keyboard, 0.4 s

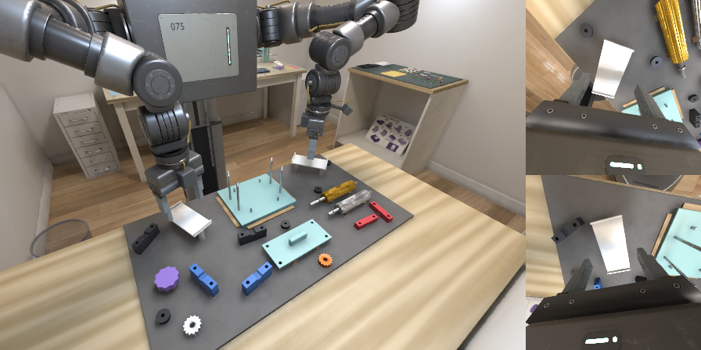R -181 397 415, 0 100 0, 59 0 80, 80. L 164 391 676, -1 100 0, -23 0 -97, 80. Base. Camera 497, 1 59 80, 100 -1 0

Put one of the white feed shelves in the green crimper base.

L> d1 f4 w4 e3
